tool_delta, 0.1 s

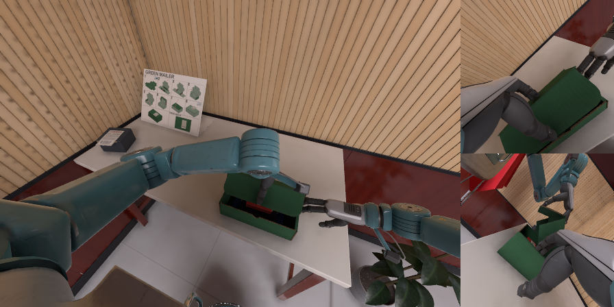R 262 518 248, -44 86 24, -81 -50 31, 80, tips 15 -1 124, 21 95 126, 4 95 125. L 96 402 278, -4 99 -10, -37 -11 -92, 80, tips 15 -2 126, 21 -95 127, 4 -98 125. Base. Head 22 44. Camera 1363, 0 69 72, 100 0 0

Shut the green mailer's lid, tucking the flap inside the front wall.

R501493508504500500485t500500500i501490501m501494500 L500500501503500500497t500500500i500498499m500500500 B500500500 E499500
